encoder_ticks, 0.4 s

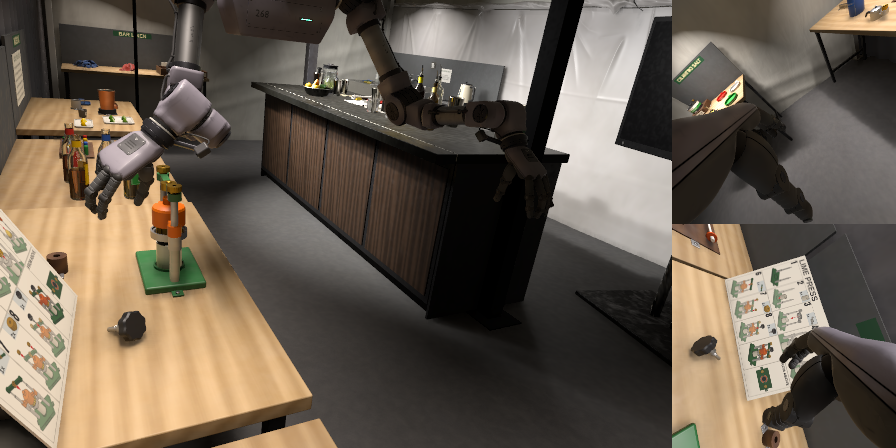R joints 11 8 87 -33 -91 46, 446 -442 224, -30 -20 -93, 55 -84 0, 68, tips 15 5 124, 24 88 126, 5 89 125, -11 40 66, -27 38 59. L joints 21 21 79 22 -64 -4, 592 424 231, 0 0 -100, -100 0 0, 96, tips 15 12 123, 26 -105 124, 5 -106 125, -16 -106 122, -40 -102 103. Torso joints 664. Base. Camera 1375 -499 548, -82 46 -35, 45 89 11
2170,2138,3041,1667,1016,2570,68,15,5,124,24,88,126,5,89,125,-11,40,66,-27,38,59,2289,2286,2949,2303,1319,1999,96,15,12,123,26,-105,124,5,-106,125,-16,-106,122,-40,-102,103,664,0,0,2048

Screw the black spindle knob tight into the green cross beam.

2170,2138,3041,1667,1015,2569,68,15,5,124,24,89,126,5,89,125,-11,40,66,-27,38,59,2289,2286,2949,2304,1318,1999,96,15,12,123,26,-105,124,5,-106,125,-16,-106,122,-40,-102,103,664,112,13,2049
